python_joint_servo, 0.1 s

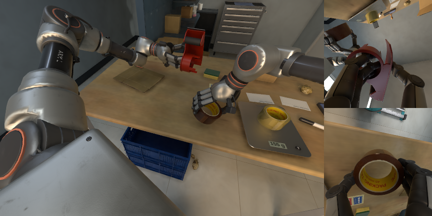R joints 105 1 -105 73 -62 66 119, 510 152 111, -5 29 -95, -59 76 26, 97, tips 0 -57 145, 23 53 146, 0 58 147, -23 54 146. L joints -57 121 22 86 35 73 -62, 617 336 231, 20 -98 -1, 89 18 42, 16, tips 0 35 144, 23 -10 147, 0 1 144, -23 -9 147. Torso joints 663. Base. Camera 111 53 495, 53 46 -71, 65 -76 0
right.servo_j([1.827, 0.011, -1.838, 1.269, -1.074, 1.149, 2.073])
right.gripper.move(0.097)
right.move_thumb(0.000, -0.057, 0.145)
right.move_index(0.023, 0.053, 0.146)
right.move_middle(0.000, 0.058, 0.147)
right.move_ring(-0.023, 0.054, 0.146)
left.servo_j([-1.001, 2.111, 0.387, 1.502, 0.614, 1.268, -1.090])
left.gripper.move(0.016)
left.move_thumb(0.000, 0.035, 0.144)
left.move_index(0.023, -0.010, 0.147)
left.move_middle(0.000, 0.001, 0.144)
left.move_ring(-0.023, -0.009, 0.147)
torso.move(0.663)
base.move(0.000, 0.000, 0.000)

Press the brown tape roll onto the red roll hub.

right.servo_j([1.731, 0.142, -1.736, 1.310, -1.029, 1.034, 1.970])
right.gripper.move(0.083)
right.move_thumb(0.000, -0.012, 0.138)
right.move_index(0.023, 0.024, 0.144)
right.move_middle(0.000, 0.033, 0.147)
right.move_ring(-0.023, 0.026, 0.145)
left.servo_j([-0.999, 2.110, 0.386, 1.503, 0.614, 1.268, -1.089])
left.gripper.move(0.001)
left.move_thumb(0.000, -0.004, 0.129)
left.move_index(0.023, 0.014, 0.134)
left.move_middle(0.000, 0.016, 0.136)
left.move_ring(-0.023, 0.018, 0.132)
